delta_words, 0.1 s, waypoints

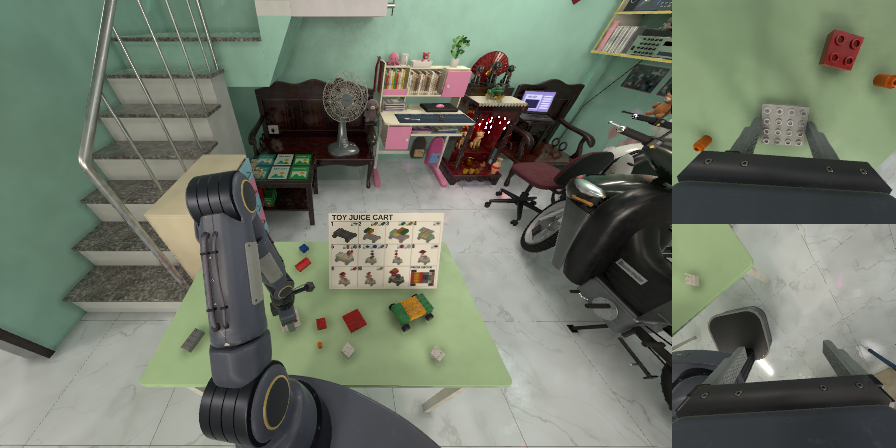R 503 488 -33, 0 100 1, 87 1 -50, 110. L -161 768 351, 0 100 0, 35 0 -94, 63. Base. Camera 1504, 0 68 74, 100 0 0

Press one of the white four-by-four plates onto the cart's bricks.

R right 0 L right 7 up 17 away 1 ccw 1 close 11 B501500501
